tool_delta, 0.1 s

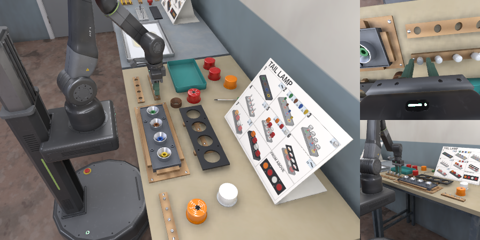R -109 719 960, -1 100 -1, -25 0 97, 32. Base. Camera 760, 0 69 73, 100 0 0

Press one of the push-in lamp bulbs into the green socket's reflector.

R500499502500500500500 B500500500
